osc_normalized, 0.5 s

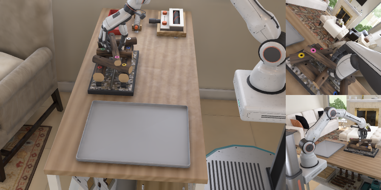R 769 -206 158, 2 -1 -100, 96 28 1, 32, tips 22 39 176, 31 92 178, 6 92 178, -18 90 173, -39 88 155. Base. Camera 516 1390 1072, 5 -80 -60, -100 -8 2

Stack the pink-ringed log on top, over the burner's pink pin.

[0.007, -0.002, 0.065, 0.000, 0.000, 0.000, 0.32, -0.005, -0.047, 0.002, -0.002, 0.060, 0.001, 0.000, 0.053, 0.002, -0.001, 0.065, 0.001, 0.000, 0.084, 0.000, 0.000, 0.000, 0.000]
